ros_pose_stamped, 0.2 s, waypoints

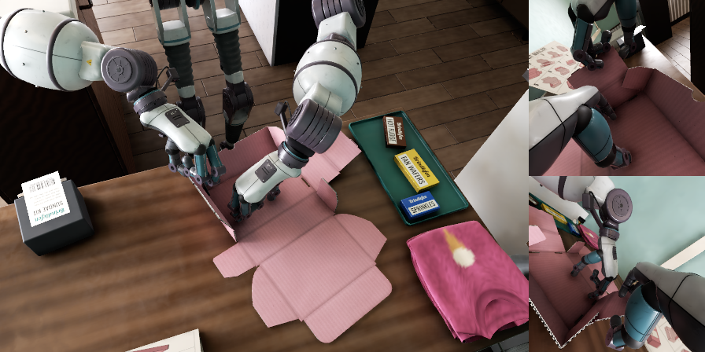R 641 -237 117, 40 -10 -91, 82 49 31, 25, tips 23 26 134, 25 90 135, 9 54 92. L 697 -125 23, 1 0 -100, -19 98 0, 46, tips 23 -12 154, 21 -104 155, 9 -54 93. Base. Camera 1097 -327 835, -48 26 -84, 42 91 4
right_pose: {position: {x: 0.6412, y: -0.2366, z: 0.1172}, orientation: {x: 0.503, y: 0.838, z: 0.062, w: 0.203}}
right_gripper: {position: 0.0255}
right_thumb: {thumb_x: 0.0234, thumb_y: 0.0260, thumb_z: 0.1339}
right_index: {index_x: 0.0248, index_y: 0.0896, index_z: 0.1353}
right_middle: {middle_x: 0.0088, middle_y: 0.0541, middle_z: 0.0916}
left_pose: {position: {x: 0.6968, y: -0.1248, z: 0.0229}, orientation: {x: -0.098, y: 0.995, z: 0.000, w: 0.004}}
left_gripper: {position: 0.0465}
left_thumb: {thumb_x: 0.0232, thumb_y: -0.0122, thumb_z: 0.1539}
left_index: {index_x: 0.0211, index_y: -0.1041, index_z: 0.1547}
left_middle: {middle_x: 0.0085, middle_y: -0.0541, middle_z: 0.0930}
base: {forward: 0.0000, left: 0.0000, turn_left: 0.000}

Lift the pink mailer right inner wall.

right_pose: {position: {x: 0.6381, y: -0.1883, z: 0.1114}, orientation: {x: 0.514, y: 0.840, z: 0.017, w: 0.173}}
right_gripper: {position: 0.0125}
right_thumb: {thumb_x: 0.0245, thumb_y: 0.0305, thumb_z: 0.1319}
right_index: {index_x: 0.0252, index_y: 0.0899, index_z: 0.1353}
right_middle: {middle_x: 0.0079, middle_y: 0.0542, middle_z: 0.0938}
left_pose: {position: {x: 0.6936, y: -0.1245, z: -0.0012}, orientation: {x: -0.093, y: 0.996, z: -0.001, w: 0.001}}
left_gripper: {position: 0.0319}
left_thumb: {thumb_x: 0.0253, thumb_y: -0.0222, thumb_z: 0.1542}
left_index: {index_x: 0.0233, index_y: -0.1011, index_z: 0.1552}
left_middle: {middle_x: 0.0085, middle_y: -0.0541, middle_z: 0.0931}
base: {forward: -0.0005, left: 0.0000, turn_left: 0.000}
